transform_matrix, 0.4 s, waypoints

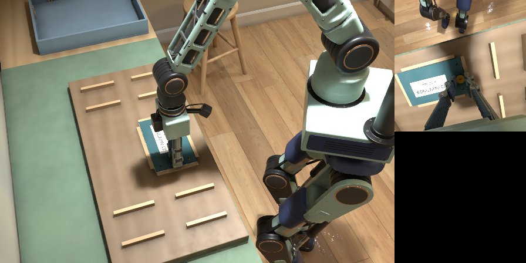R 418 201 64, -1 0 -100, -51 86 0, 24. Camera 204 962 1052, 13 -65 -75, -98 -20 0
matrix: -0.860 -0.511 -0.006 0.418 -0.511 0.860 0.001 0.201 0.005 0.004 -1.000 0.064; gripper: 0.024

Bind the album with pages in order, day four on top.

matrix: -0.936 0.351 -0.003 0.419 0.351 0.936 -0.002 0.201 0.002 -0.003 -1.000 0.062; gripper: 0.012
